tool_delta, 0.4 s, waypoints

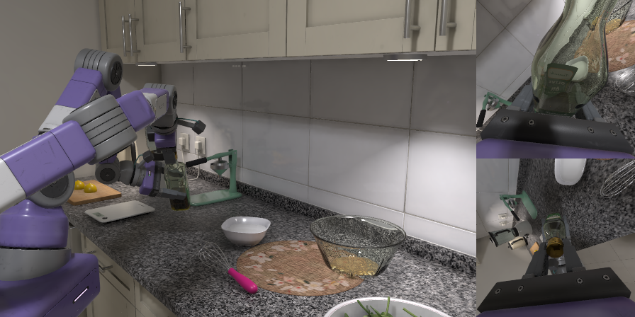R -185 225 1210, -2 71 71, 5 70 -71, 31. L -173 345 1333, 90 30 32, 1 71 -70, 66. Camera 1441, 0 19 98, 100 1 0

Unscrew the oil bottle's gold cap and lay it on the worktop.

R500501494500500471469 L501500499500500500490
